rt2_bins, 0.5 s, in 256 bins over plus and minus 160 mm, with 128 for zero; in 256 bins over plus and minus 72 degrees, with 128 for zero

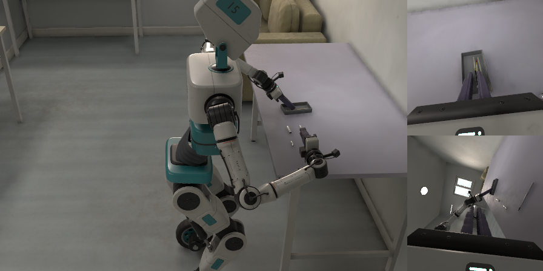R 420 -60 169, 0 100 0, 12 0 -99, 10. L 491 416 26, 70 6 -71, 9 -100 0, 14. Base. Camera -108 -1728 1244, 5 84 -54, 100 -6 0

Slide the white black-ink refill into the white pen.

0 128 128 128 128 128 128 255 128 127 142 128 128 128 228 128 128 128
